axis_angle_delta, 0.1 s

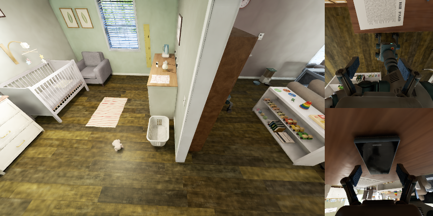R 620 -113 21, -36 30 -88, -64 -77 0, 88. L 348 162 288, 0 0 -100, 0 -100 0, 96. Base. Camera 1192 2310 1233, 7 -72 -69, -99 -11 1

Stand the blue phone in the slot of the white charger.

right position: 0.0 0.0 -0.8; rotation: -0.12 -0.93 -0.35 0.1
left position: 0.0 0.0 0.0; rotation: 0.46 -0.89 0.01 0.1
